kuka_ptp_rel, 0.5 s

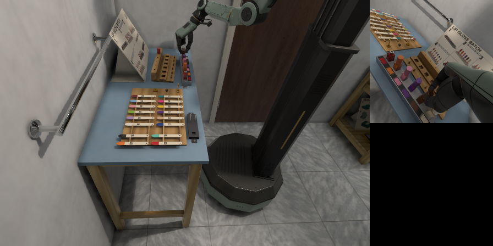R joints 44 17 70 36 -80 -81, 524 -257 864, -1 0 -100, 84 54 -1, 5, tips 20 39 148, 21 73 150, 8 54 76, -13 51 67. Torso joints 816. Base. Camera 328 938 1415, 9 -71 -69, -98 -18 6

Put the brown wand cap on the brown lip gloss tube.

PTP_REL {A1 -3.96, A2 -10.35, A3 13.74, A4 -12.58, A5 17.54, A6 38.42}
GRIP(0.0)
